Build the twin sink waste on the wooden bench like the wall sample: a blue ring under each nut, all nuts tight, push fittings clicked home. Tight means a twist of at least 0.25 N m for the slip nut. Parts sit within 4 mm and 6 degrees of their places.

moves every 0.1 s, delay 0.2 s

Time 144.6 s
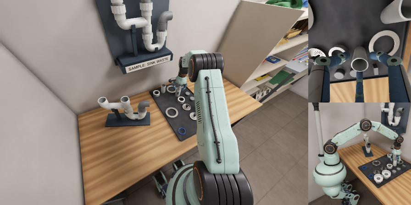C551 R552661413500600500526500597055t500464646i531517646m469518646e545559336

Rt500504500i497498500m504498500
hold
Rt500504500i497498500m504498500
Rt500504500i497498500m504498500
Rt500504500i497499500m504498500
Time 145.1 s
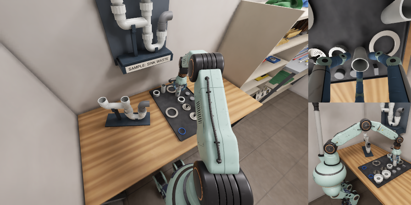C551 R552661413500600500526500597048t500468646i528516646m472516646e545559336

Rt500504500i497499500m504498500
Rt500504500i497499500m504498500
Rt500504500i497498500m504498500
Rt500504500i497498500m504498500
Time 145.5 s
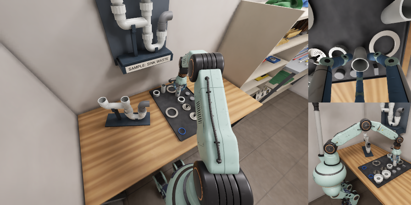C551 R552661413500600500526500597039t500473646i525514646m477514646e545559336

Rt500499500i500499500m501499500
Rt500512495i484491493m516490492
Rt500525487i469482480m531481479
R500499500t500534480i460478469m539477468
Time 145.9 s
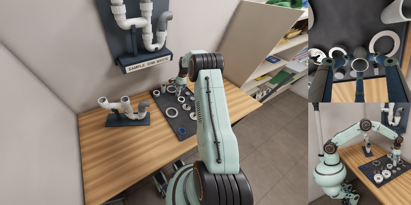C551 R552661413500600500526500597036t500474646i524513646m479513646e545559336

R499492500i461478470m537478469
R498484499i462478471m537479470
R490473495500499500500
R481465489t500531481
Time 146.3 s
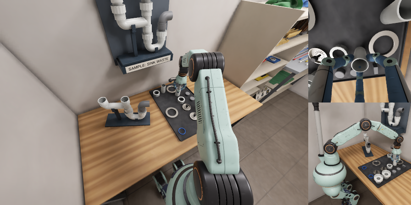C551 R551658413500600500526500597032t500476645i522513645m480512645e545557335

R472462483500498500500
R467465479500497500500
R465467477500496500500i465471471m534481474
R464468476499495500500t500532481i467467470m532487478
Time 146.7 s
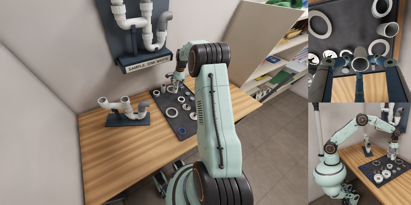C551 R540642406500600501523499597030t500476645i519520645m483506643e539545327

R463469476499495500500i468466470m533488478
R462471476499495501500i468465470
R461472476499495501500i469465470m533489478
R460473476500496500500
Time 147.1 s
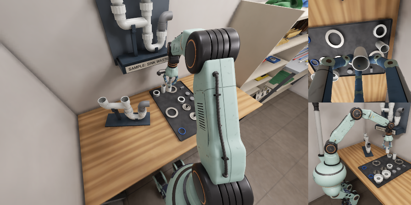C551 R524629396500600501516499599030t500476645i519519645m483506643e533534316

R460474476500496500500i468464469m532489479
R460475476499495500500t500528484i472466475m526493485
R459475476499495500500t500528485m524492486
R458476476499495500500t500530482i467467471m523490485
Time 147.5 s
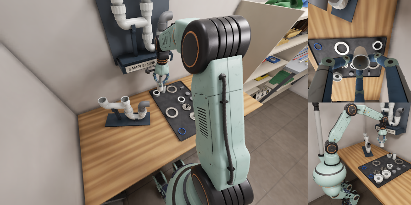C551 R507618385500600501509499600030t500476645i525516646m487509642e527527306

R458477477500495501500t500532481i461468467m523488484
R458478477500495501500t500533480i459469466m522486484
R457480477499496500500t501532481m521486485
R455481478499496500500t501532481m520487486
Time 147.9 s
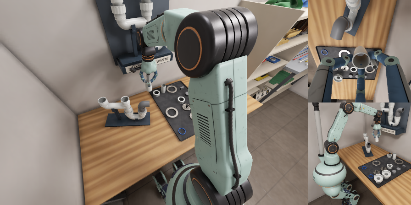C551 R488607375500600501502499600031t500476645i529513647m491510642e523523299

R454483478500495501500
R454484478500495501500
R452486480500495500500t501532480m519487486
R451490482500495500500t501532480i458470465m518487487
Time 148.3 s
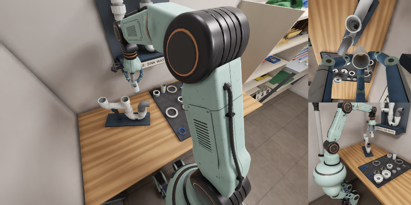C551 R468600366500600501495499600031t500476645i529513647m490510642e517523296

R450494483499496501500
R450496484499496501500t501532480m517488488
R451501487500497500500t501532481i458470465m517488489
R454505491500498500500t501532481
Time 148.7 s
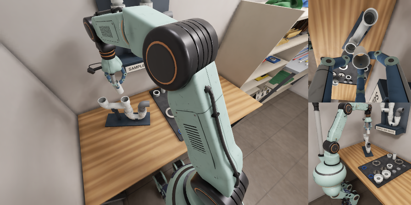C551 R446596358500600500488500599031t500476645i529514647m490510642e506529297

R465506495t501532481m516488489
R479505498t502532481
R491502499t502532480m516488489
Rt502532480i459469464
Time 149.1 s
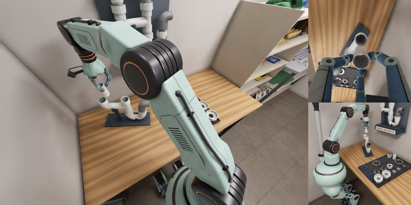C551 R431598356501600500486500599031t500476645i528514647m489510643e496537299

R500500500t502532481m515488490
Rt502532480
Rt502532481m514489491
Rt502532481
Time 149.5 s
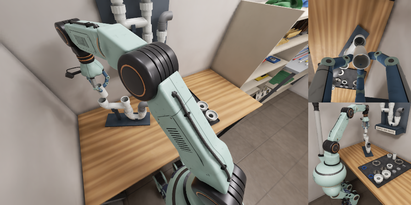C551 R430598356500600500486500599031t500476645i527515646m488510644e496537299

Rt502532481
Rt502532481
R499500499t502532481m515490491
R496501495500500502500t502532481i460468464
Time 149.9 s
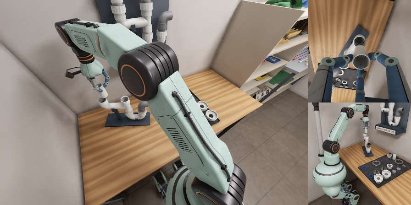C551 R430598356500600500486500599031t500476645i527515646m488509644e496537299

R493502492499500503500t502532481
R493506491499500504500t502532481
R495511493499500504500t502532481i461467464
R497510496t502532481m515491491
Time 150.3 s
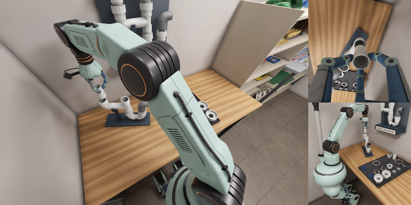C551 R428600353496600499486500599031t500476645i526515646m487509644e496536298

R499509499t502532481
R500509500t502532481
R500510500t502532481
R500514500t502532481m514491492
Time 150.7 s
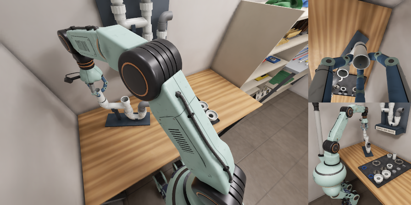C551 R427604352494600499486501599031t500476645i526515646m488510644e497535298

R500517500t502532481
R500515500t502532481
R500511500t502532481
R501506500t502532481
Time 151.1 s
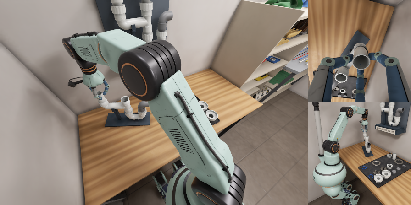C551 R427610352494600499486501599031t500476645i526515646m487510644e496536298

Rt502532481
R500502500t502532481
Rt502532481i461467464
Rt501525487i464474473m511493494
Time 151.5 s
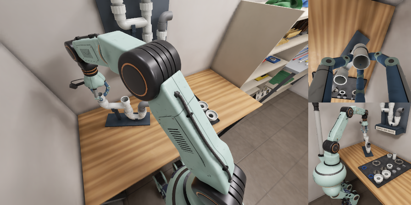C551 R427612352494600499486500599031t500476645i526515646m487510644e496536298

Rt501509497i488489495m504498499
Rt500499500i501500500m499500500
Rt500497500i503500500m498502500
Rt500495500i504501500m496503500
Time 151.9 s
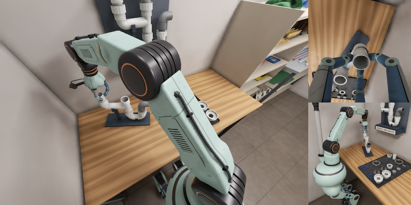C551 R427611352494600499486500599033t500475645i527517646m486510645e496536298

Rt500491500i506502500m484508501
Rt500491501i506503500
Rt500495501i502501500m489505501
R500499500t500499501i498499500
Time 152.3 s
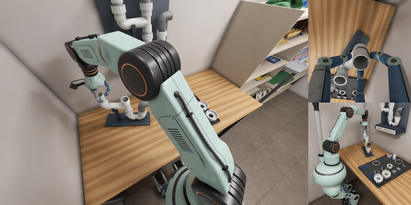C551 R427612352494600499486501599052t500466646i533519646m475516646e496536298

R500492500m498500501
R500484500
R502479500
R506478500
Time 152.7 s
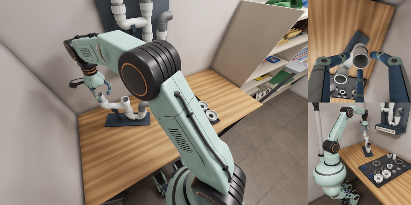C551 R427609352494600499486501599055t500465647i531518646m470518646e497536298

R520485502500499500500
R535496506
R545507512500497500500
R547516517500496499500
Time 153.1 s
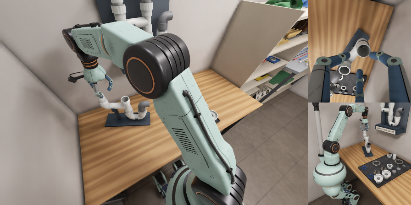C551 R435603353494600499485500599054t500465647i531518646m470518647e503530296

R545521521500496499500
R543524523500495499500
R542525525500495499500
R541525526501495499500
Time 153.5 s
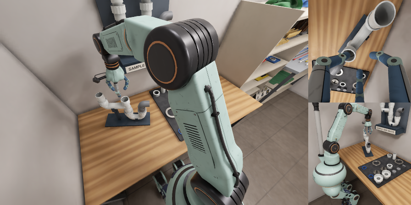C551 R455611361495600498479500598054t500465647i531518646m470517647e511527298

R540526527501495499500
R539526528501495499500
R538526530503495500500
R538526531505495500500
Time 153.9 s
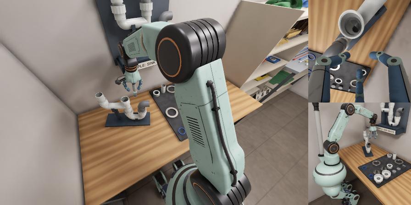C551 R473622373496600499471500596054t500465647i531518646m470517647e516529304

R537526531506495501500
R536525532507495502500
R536524533508495503500
R536523535509495503500
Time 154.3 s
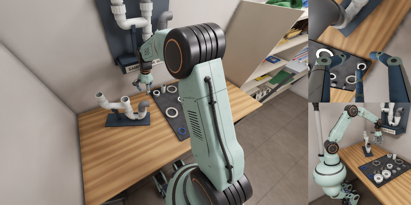C551 R489634387494600506464492593054t500465647i531518646m470517647e521532311

R534522536510496503500
R533521537511496503500
R532519538511496503500
R532517540511496504500
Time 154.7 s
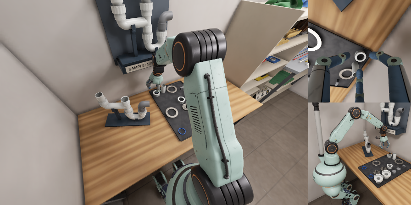C551 R505643403488597520458477588054t500465647i531518646m470517647e527537318

R530513541511496504500
R527510539511498504500
R518505530509499503500
R511502519506500502500
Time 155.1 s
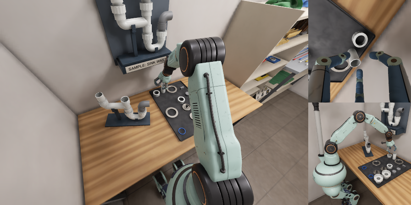C551 R518649420482592534456462581054t500465647i531518646m470517647e534545326

R504500509
hold
hold
R500500500
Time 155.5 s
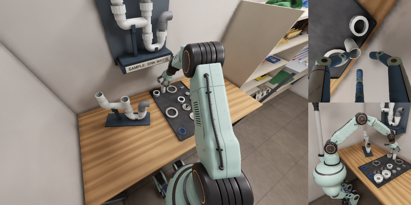C551 R521650425480590538456457579054t500465647i531518646m470517647e535547328

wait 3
R501505498499500500500
R502512496497500499500
R501519497495500498500
R500523499495500497500
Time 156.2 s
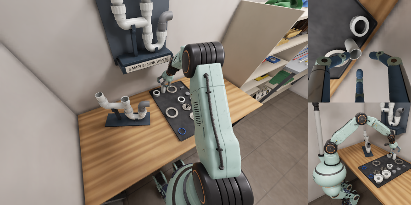C551 R521652425481591536456459580054t500465647i531518646m470517647e535548329

R500520500497500498500
R500514500498500499500
hold
R500501500
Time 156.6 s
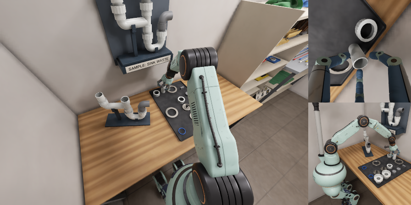C551 R521660424483594531455465582054t500465647i531518646m470517647e535554333

R500500500
hold
Rt500505500i496498500m504497500
hold
Rt500505500i496498500m504497500
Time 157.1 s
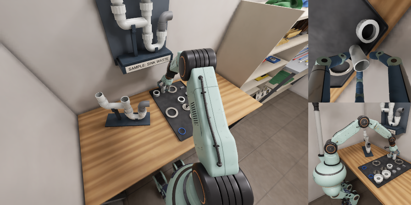C551 R521661424483594531455465582053t500466647i530518646m470517647e535554333

Rt500505500i496498500m505498500
Rt500505500i496498500m505498500
Rt500505500i496498500m505498500
Rt500505500i496497500m502499500
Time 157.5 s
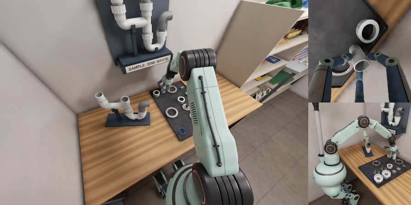C551 R521661424483594531455465582040t500473647i525515646m476514647e535554333

Rt500512495i485491493m516490492
Rt500525487i469482481m531481480
Rt500533479i460476468m541476467
R500499500i461477470m540478468
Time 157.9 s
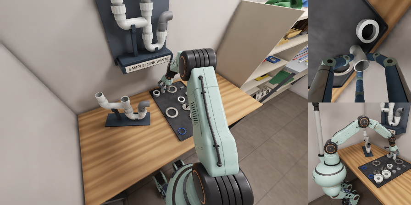C551 R521661424483594531455465582035t500476646i523514646m478512646e535554333

R500492500
R499484498501500500500t500530481i462478471
R493477491503500501500
R485471483503500502500
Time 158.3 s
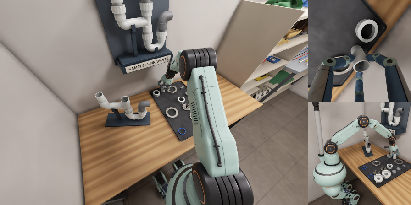C551 R521657424483593532455464582033t500478645i522514645m478512646e535552331

R478466476503499502500
R474465471503499502500
R472464468501499501500
R472465468498500499500t500530482m541479468
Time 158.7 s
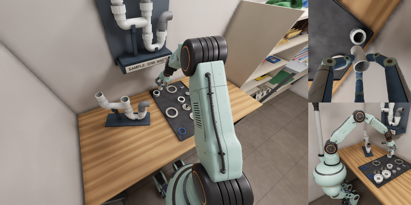C551 R512644414481591537455458579033t500478645i522514645m478512646e532538320

R471466469497500498500
R471466468496499498500
R470466467496499498500
R470467467496499498500
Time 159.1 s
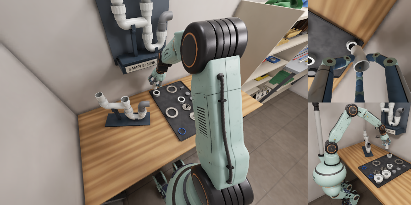C551 R500628400482592534454462580033t500478645i522514645m478512646e528527306

R470469467496499499500
R469469467496499499500
R469470466496500498500
R468471465497500498500
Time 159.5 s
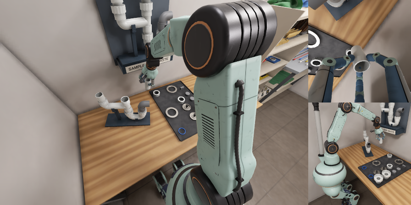C551 R486615386484594529453467581033t500478645i522514645m478512646e526520295

R467473464499499500500
R467476463502499502500
R468480463503499502500m541480468
R469484465502499501500
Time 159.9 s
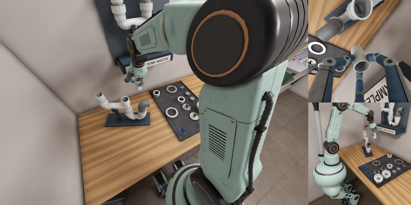C551 R472603370484595528452467581033t500478645i522514645m478512646e527515284

R476491474501500501500
R484496483
R493499492
hold
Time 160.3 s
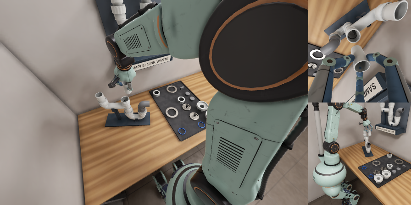C551 R462598358483594531452465580033t500478645i523513645m478513646e527513278

hold
hold
Rt500529482i461479470
hold
hold
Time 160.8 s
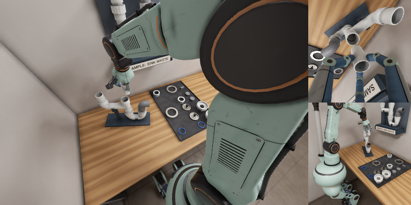C551 R461598358483594530452465581033t500478645i522514645m478513646e527513278

R497501494499500499500
R493502488497500498500
R492505485496500497500
R493509487495500497500
R496510492
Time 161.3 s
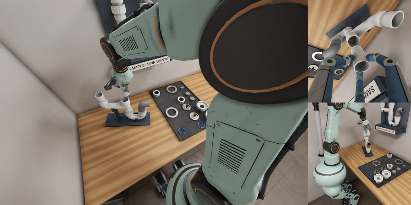C551 R459599354484595528452468582033t500478645i522514645m478513646e526514278

R498510497
R500510499
R500511500
R500514501
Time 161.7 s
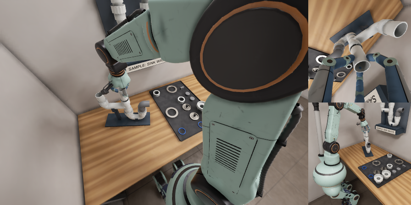C551 R458603351487596524451472583033t500478645i522514645m478513646e524514279

R500517500
R500515500
R500512500
R500506500t500529483i460479470m542480467
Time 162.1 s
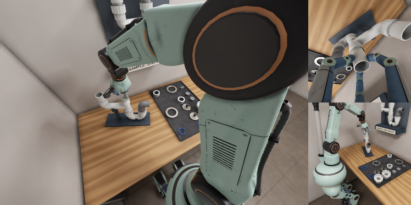C551 R458610351487596524451472583033t500478645i522514645m478513646e523515281

R500502500
hold
Ri461479471m541480468
R500502500t500522489i468483481m533484479
Rt500508497i488494496m513494495
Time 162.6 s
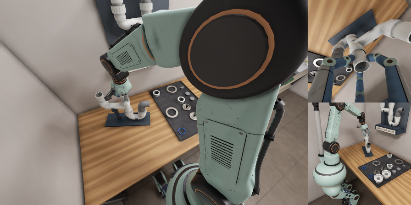C551 R458612351486596525451472583034t500478645i523515645m478514646e522516282

Rt500499500i501500500m499500500
Rt500497500i502501500m498501500
Rt500495500i503502500m497502500
Rt500487500i509504500m492505500
Rt500488501i510504500m491505500
Ri505502500m494503500
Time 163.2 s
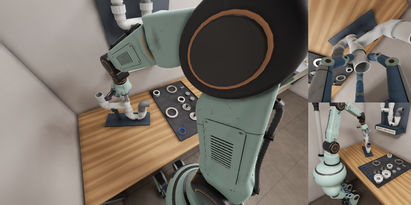C551 R458612351486596524451472583045t500472645i527517646m474516646e522516282

R500498500t500497501i501500501
R500492500
R500485500
R501477500
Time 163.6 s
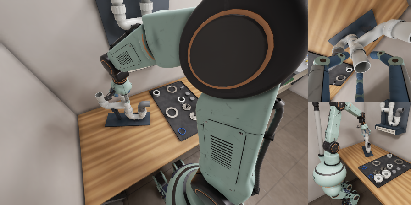C551 R458611351486596524451472583059t500463646i532519647m468519646e523515281

R504472499
R515478496499501499500
R528489493
R540501491498503500500
